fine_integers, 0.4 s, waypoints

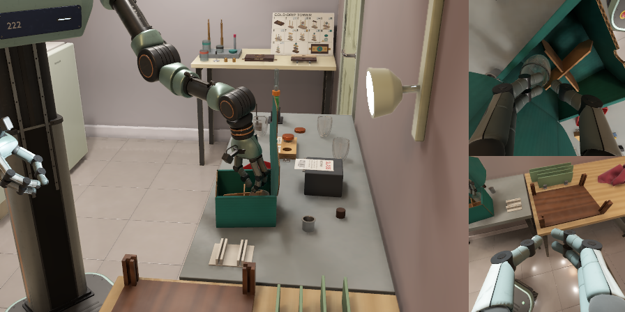R 499 -221 1042, 70 37 -62, 47 -88 0, 13, tips 0 -16 145, 12 15 146, -12 15 147. L 618 301 900, 6 18 -98, -100 -5 -7, 13, tips 0 15 145, 12 -14 147, -12 -14 147. Base. Camera 1504 -576 1521, -68 62 -40, 68 73 -1
49881,-22097,104177,-25709,-6360,-12520,1338,0,-1573,14541,1151,1472,14638,-1151,1478,14651,61835,30102,90020,-21553,20416,1183,1253,0,1546,14537,1152,-1415,14662,-1151,-1419,14658,0,0,0

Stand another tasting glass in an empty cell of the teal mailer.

49855,-22135,104182,-25715,-6365,-12521,1340,0,-1516,14579,1152,1485,14681,-1151,1473,14653,56303,32864,94499,-23524,19167,758,1290,0,1570,14526,1152,-1359,14659,-1151,-1368,14652,1,-3,-1
